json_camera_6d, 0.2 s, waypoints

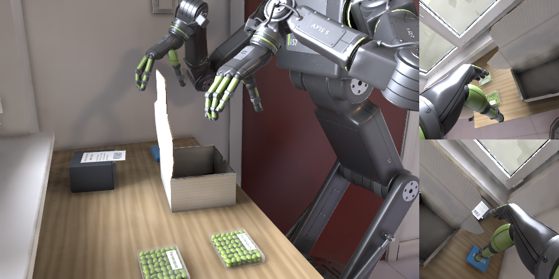R -130 -153 1121, 1 95 31, -91 14 -40, 96, tips 15 -12 123, 21 106 124, 4 106 125, -13 107 122, -28 104 102. L 54 -64 869, 1 95 31, 90 -14 40, 96, tips 15 12 123, 21 -106 124, 4 -106 125, -13 -107 122, -28 -104 102. Base. Camera 458, -1 -95 -31
{"right": {"position": [-0.130, -0.153, 1.121], "rotation": [0.424, 0.274, -0.863, -0.905, 0.140, -0.401], "gripper": 0.096, "thumb": [0.015, -0.012, 0.123], "index": [0.021, 0.106, 0.124], "middle": [0.004, 0.106, 0.125], "ring": [-0.013, 0.107, 0.122], "little": [-0.028, 0.104, 0.102]}, "left": {"position": [0.054, -0.064, 0.869], "rotation": [-0.426, -0.274, 0.862, 0.905, -0.140, 0.403], "gripper": 0.096, "thumb": [0.015, 0.012, 0.123], "index": [0.021, -0.106, 0.124], "middle": [0.004, -0.106, 0.125], "ring": [-0.013, -0.107, 0.122], "little": [-0.028, -0.104, 0.102]}, "base": [0.000, 0.000, 0.000]}

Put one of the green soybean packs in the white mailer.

{"right": {"position": [-0.127, -0.152, 1.116], "rotation": [0.425, 0.279, -0.861, -0.905, 0.138, -0.402], "gripper": 0.096, "thumb": [0.015, -0.012, 0.123], "index": [0.021, 0.106, 0.124], "middle": [0.004, 0.106, 0.125], "ring": [-0.013, 0.107, 0.122], "little": [-0.028, 0.104, 0.102]}, "left": {"position": [0.057, -0.062, 0.865], "rotation": [-0.426, -0.279, 0.860, 0.905, -0.139, 0.403], "gripper": 0.096, "thumb": [0.015, 0.012, 0.123], "index": [0.021, -0.106, 0.124], "middle": [0.004, -0.106, 0.125], "ring": [-0.013, -0.107, 0.122], "little": [-0.028, -0.104, 0.102]}, "base": [-0.013, 0.038, -0.048]}
